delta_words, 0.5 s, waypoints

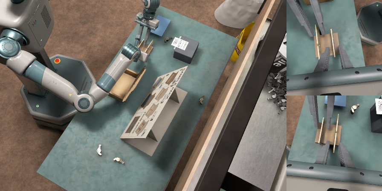R 9 1502 943, 27 84 47, 88 -1 -48, 30. L 0 1502 1032, -20 91 -37, -88 0 48, 30. Base. Camera 1539, 0 91 41, 100 -1 0

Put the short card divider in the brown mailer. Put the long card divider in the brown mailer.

R right 0 close 30 L right 0 tipaway 0 close 30 B500500500
